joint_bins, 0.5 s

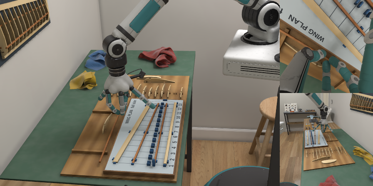R joints -44 46 85 2 50 -43, 494 426 92, -4 0 -100, 8 100 0, 12, tips 0 -14 147, 112 -37 130, 8 11 147, -8 11 146, -113 -37 129. Torso joints 717. Base. Camera -86 1622 840, 34 -82 -46, -93 -36 -5

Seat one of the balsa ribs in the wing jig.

132 135 115 126 131 200 19 128 128 128 128 128 128 128 128 128 128 128 128 128 128 128 128 128 128 128
